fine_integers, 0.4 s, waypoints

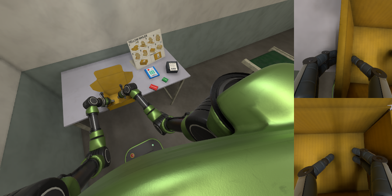R 623 -39 22, 44 -6 -89, 2 -100 8, 43, tips 0 -30 145, 12 30 146, -12 30 146. L 602 125 22, 38 2 -92, -3 -100 -3, 32, tips 0 28 145, 12 -21 146, -12 -21 146. Base. Camera 90 -29 820, 45 -21 -87, -42 -91 0
62326,-3888,2205,29908,589,6986,4339,0,-3040,14483,1152,2974,14638,-1151,3044,14597,60190,12459,2170,-30567,565,-6047,3215,0,2789,14488,1152,-2121,14571,-1152,-2150,14571,0,0,0

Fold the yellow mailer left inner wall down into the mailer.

62010,-3996,883,29873,616,6705,4384,0,-3119,14552,1151,2998,14637,-1152,2971,14672,60321,13004,3352,-33720,-600,-6550,1466,0,1884,14258,1151,-1820,14471,-1151,-1849,14471,0,0,0
